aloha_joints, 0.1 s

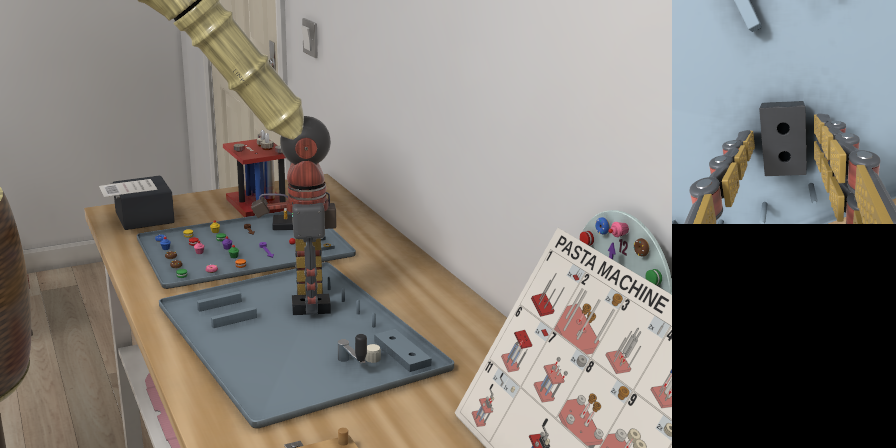R joints 32 40 33 70 0 36 -1, 591 -350 33, 0 -1 -100, 52 86 0, 55. Torso joints 311. Base. Camera -209 -1566 745, 54 76 -37, 81 -58 -1
[0.559, 0.702, 0.573, 1.216, -0.003, 0.637, -0.011, 0.41, 0.311, 0.000, 0.000, 0.000]

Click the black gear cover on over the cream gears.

[0.559, 0.702, 0.573, 1.217, -0.003, 0.637, -0.011, 0.22, 0.311, 0.000, 0.000, 0.000]
